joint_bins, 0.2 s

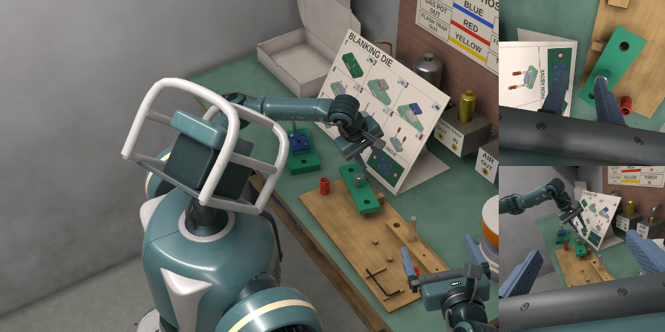R joints 25 19 18 123 -83 88 -34, 414 -166 336, 32 95 -7, 94 -31 11, 110. L joints 72 52 -65 105 -116 90 -42, 532 259 173, 38 3 -92, -92 -1 -38, 34. Torso joints 357. Base. Camera -130 -765 1275, 23 70 -67, 92 -39 -9

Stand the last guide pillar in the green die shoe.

128 128 128 128 128 128 128 255 134 99 126 110 137 141 139 78 128 128 128 128
